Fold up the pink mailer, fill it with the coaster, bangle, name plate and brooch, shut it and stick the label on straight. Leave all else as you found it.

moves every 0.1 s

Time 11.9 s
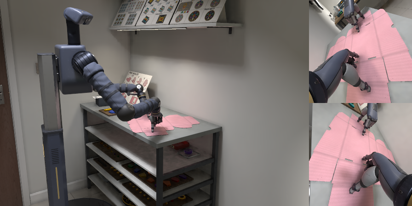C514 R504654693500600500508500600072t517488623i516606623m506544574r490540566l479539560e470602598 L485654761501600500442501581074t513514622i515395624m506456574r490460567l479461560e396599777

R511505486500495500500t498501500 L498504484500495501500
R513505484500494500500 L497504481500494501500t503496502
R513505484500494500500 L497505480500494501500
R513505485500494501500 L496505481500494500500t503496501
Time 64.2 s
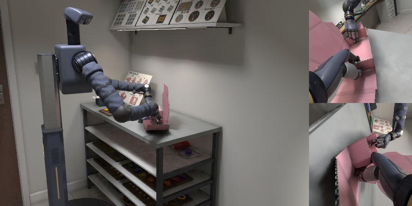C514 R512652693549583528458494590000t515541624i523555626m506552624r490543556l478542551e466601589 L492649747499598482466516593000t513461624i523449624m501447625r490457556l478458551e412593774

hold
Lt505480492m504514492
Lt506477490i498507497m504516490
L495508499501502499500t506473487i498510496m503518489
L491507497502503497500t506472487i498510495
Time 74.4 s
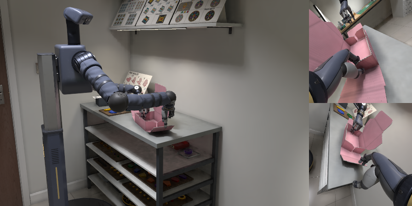C514 R520631648500599514497486599064t515507624i524586626m506586625r490541566l479539559e465581567 L482650742503598482449517584000t515460624i524447626m506446626r490457556l478458551e394598780

R501514496501502500500t500498500i500502500m500502500 Lt501482493i498510496m500511494r500500501
R501527491502504500500t500497500i500503500m500503500 Lt503472486i496515493m499516490l501500501
R501532493504503500500e491509499 Lt504469484i496516492m499517489
R500531498507501500500m500502500 Li496517492m498518489
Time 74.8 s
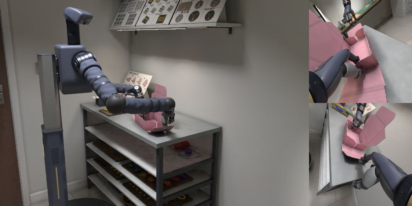C514 R520640645500598517501483598068t515505624i524589626m506588625r490541566l479539559e462584566 L482650742503598482449517584000t515459624i523448625m507446625r490457556l479458551e394598780

R500528502508500500500 Lr500500499
R498522508508500500500
R493505523504499500500 Lm500518489
R489488535502497500500t500501500i500501500
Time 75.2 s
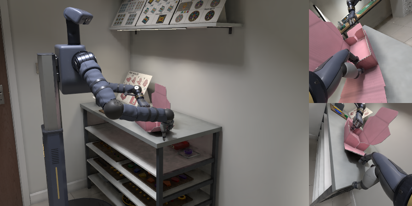C514 R518648650500596527501473596069t515505624i524589626m506589625r490541566l479539559e460590570 L482650742503598482449517584000t514459624i520447625m505446625r490457556l479458551e394598780

R491483532507494500500t501505500i500498500m500498500
R496486521512492501500t501510500i499496500m500495500r500500497l500500498
R499489514512492501500t501518499i499491500m500491499l501500497
R500491513509493501500t500498500i500499500m500499500r500500501l500500501
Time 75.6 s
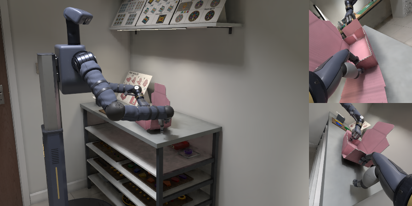C514 R515641661496591541491459591055t516514624i523585626m506584625r490541564l479539558e461594574 L482650742502598482448517584000t514459624i520447625m506446625r490457556l479458551e394598780

R499493514508493501500m500503500r500500502l500500502
R499492516508493501500t499492500i500502499m500504500
R498491522510492502500i500499500m500502500
R496491529512490503500t500502500i500497500m500498500
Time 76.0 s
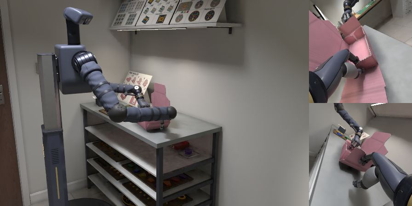C514 R514637667490586550483449584061t515509624i523585625m506585625r490541566l478539560e463598581 L482650742503598482448517584000t514459624i520448625m506446625r490457556l479459551e394598780

R494493533512489503500t500505500m500498500e512510530
R493496533510489503500t501512500i500496500m500494500r500500498l501500498e512508530
R492498531506493503500t501521497i500492499m500490498r500500497l501500497e507508524
R491501528503498502500t501521496i499490499m500488498e501507516
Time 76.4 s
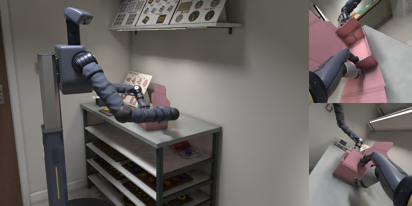C514 R509634683477575562474434570042t516521624i523577625m506578625r490541564l479539558e467602594 L482650742503598482448517584000t514459624i520448625m506446625r490457556l479459551e394598780

R492504524499500499500t501517496i499490499m500489498r500500497l501500497
R493507520495500498500t499490502i501502501m500501502r500500503l500500503
R496507515492501497500i501505501r500500502l500500503
R498506510490501497500i502509502
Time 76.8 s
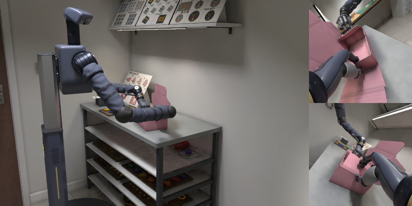C514 R506636691479579557472439574033t515524624i523571625m506573625r490540565l479539559e467603597 L482650742503598482449516584000t514459624i520447625m506446625r490457556l479458551e394598780

R498505507489500496500i501507501r500500501l500500501 Lt504470485
R498506507489500496500t500500501i501502501m500499500
R499506506489500496500t500501500i500498500
R500506504489500497500i499496500
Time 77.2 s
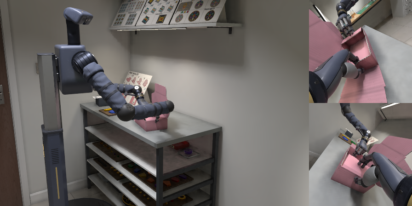C514 R505638693484589543469454583039t515520625i525576626m506573625r490540565l479539560e470601597 L482650742503598482449516584000t514459624i520447625m506446625r490457556l479458551e394598780

R501506503489500497500m501500501
R501506502489500496500t500504500i500494500m501497501
R500505502489500496500i500493499m500496500
R500506502489500497500t500504500i500493499m500495500
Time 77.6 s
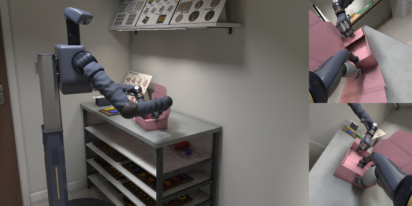C514 R505640693490595528467470589033t515523624i524570626m507572626r490540566l479539560e474597597 L482650742503598482449516584000t514459624i520447625m506446625r490457556l479458551e394598780

R501506502491500497500t500499500i500493500m499500500 L500506502
R501506501493500497500t501507498i499496499m500497499l500500499
R501507500495500498500r500500499l500500498
R502508500497500499500r500500498 L500505501
